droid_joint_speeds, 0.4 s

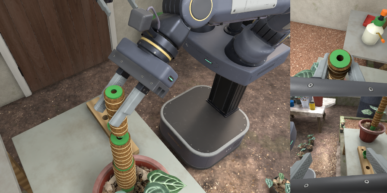R joints 16 24 -8 98 47 84 41, 438 -185 350, 2 92 -38, 98 5 17, 110. L joints 16 38 35 55 115 -45 29, 752 312 484, 82 13 -56, 15 -99 -1, 33. Torso joints 497. Camera 845 557 814, -37 -54 -75, -82 57 0

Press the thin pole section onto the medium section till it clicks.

[0.00, 0.00, 0.00, 0.00, 0.00, 0.00, 0.00, 0.00, -0.01, 0.00, 0.00, 0.00, -0.01, 0.00, 0.01, 1.00, 0.000]
